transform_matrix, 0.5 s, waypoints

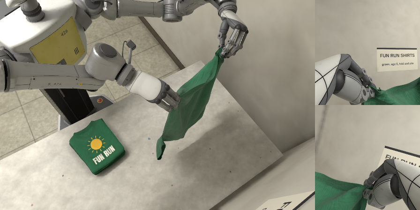R 674 4 563, 48 31 -82, 88 -12 47, 0, tips 20 55 130, 25 65 137, 5 58 134, -11 54 132. L 714 258 576, 19 -77 -61, -81 22 -54, 0, tips 17 -43 135, 26 -57 136, 5 -53 136, -12 -52 132. Base. Camera 817 -301 1165, -25 39 -89, 81 58 3
right matrix: -0.046 0.876 0.480 0.674 0.944 -0.119 0.307 0.004 0.327 0.468 -0.821 0.563; gripper: 0.000; thumb: 0.020 0.055 0.130; index: 0.025 0.065 0.137; middle: 0.005 0.058 0.134; ring: -0.011 0.054 0.132
left matrix: -0.551 -0.812 0.193 0.714 -0.598 0.223 -0.770 0.258 0.582 -0.539 -0.609 0.576; gripper: 0.000; thumb: 0.017 -0.043 0.135; index: 0.026 -0.057 0.136; middle: 0.005 -0.053 0.136; ring: -0.012 -0.052 0.132
base: 0.000 0.000 0.000

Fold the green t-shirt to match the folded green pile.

right matrix: -0.002 0.858 0.513 0.675 0.947 -0.163 0.276 0.000 0.320 0.487 -0.813 0.573; thumb: 0.022 0.080 0.114; index: 0.021 0.036 0.124; middle: 0.006 0.050 0.129; ring: -0.011 0.055 0.132
left matrix: -0.540 -0.810 0.227 0.720 -0.616 0.197 -0.762 0.259 0.573 -0.552 -0.606 0.574; thumb: 0.023 -0.084 0.111; index: 0.019 -0.032 0.124; middle: 0.005 -0.040 0.128; ring: -0.012 -0.051 0.132
